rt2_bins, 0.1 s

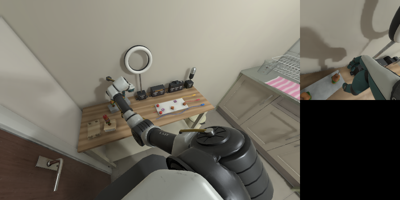R 646 -238 139, 20 14 -97, 56 -83 0, 46, tips 15 16 124, 24 77 125, 6 77 125, -10 41 64, -22 39 58. Base. Head -36 47. Camera 57 -49 697, 55 -39 -74, -59 -81 0

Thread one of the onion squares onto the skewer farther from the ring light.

0 126 125 129 130 129 129 131 128 128 128 128 128 128 128 128 128 128 128 129 129 128 130 128 128 128 128 128
